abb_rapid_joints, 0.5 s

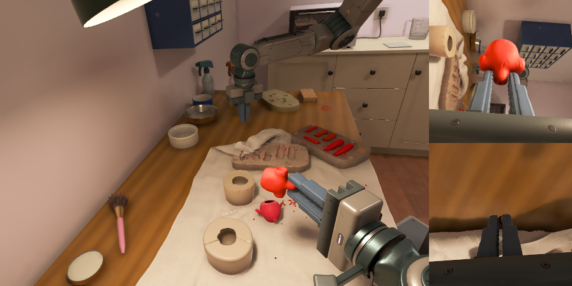R joints 0 36 89 33 -88 96, 451 -511 86, 1 -5 -100, -99 12 -2, 4. L joints 28 -7 47 84 -85 -16, 626 -55 191, 0 -100 -2, -2 -2 100, 19. Torso joints 904. Camera 869 190 481, -34 -79 -51, -90 44 -8
T_ROB_R: MoveAbsJ [-0.4,36.1,88.6,33.1,-87.7,96.5], vmax, fine, tool0;
T_ROB_R: g_MoveTo 4.3;
T_ROB_L: MoveAbsJ [28.3,-7.3,46.9,83.9,-84.5,-16.0], vmax, fine, tool0;
T_ROB_L: g_MoveTo 18.9;
Set_torso [903.8];

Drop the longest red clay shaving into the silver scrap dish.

T_ROB_R: MoveAbsJ [-1.8,41.3,88.6,25.8,-81.6,82.6], vmax, fine, tool0;
T_ROB_R: g_MoveTo 6.8;
T_ROB_L: MoveAbsJ [28.3,-7.3,47.0,83.9,-84.5,-16.0], vmax, fine, tool0;
T_ROB_L: g_MoveTo 15.4;
